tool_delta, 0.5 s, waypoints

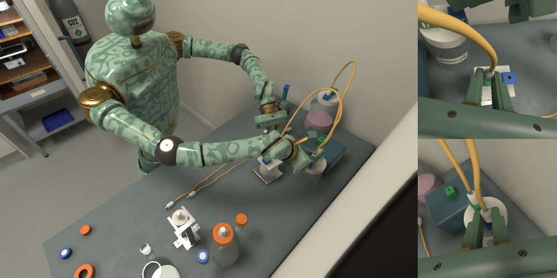R 311 583 430, 78 58 22, 27 0 -96, 14. L 219 612 516, 19 68 -71, -96 -1 -27, 14. Base. Camera 772, -5 74 67, 100 6 0

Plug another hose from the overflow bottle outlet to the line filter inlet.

R497500501501498499486 L493501511500499500486 B500500500
